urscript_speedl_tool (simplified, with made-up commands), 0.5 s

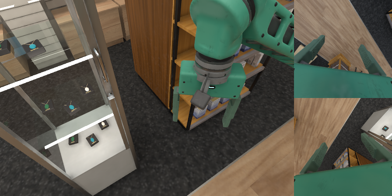R 104 351 234, 0 99 -11, -98 2 18, 104. L 324 335 -78, -11 99 2, 44 3 90, 104. Base. Camera 1513, -5 76 65, 100 6 0

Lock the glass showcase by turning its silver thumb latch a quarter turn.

right: speedl(in_tool([0.000, 0.000, 0.000, 0.00, 0.00, 0.00]), a=5)
right: rq_move(0)
left: speedl(in_tool([0.000, 0.000, 0.000, 0.00, 0.00, 0.00]), a=5)
left: rq_move(0)
set_base([-0.051, -0.183, 0.421])
